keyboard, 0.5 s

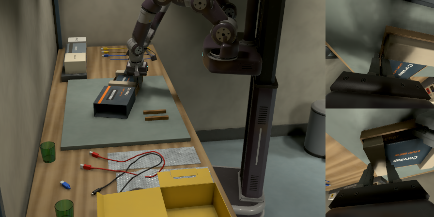R -167 743 1977, -44 90 5, -13 -1 -99, 37. L -109 771 1872, 4 95 32, -99 0 13, 9. Base. Camera 824, 1 43 90, 100 -1 0

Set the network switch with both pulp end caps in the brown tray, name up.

R> s1 x3 L> r2 j1 x9
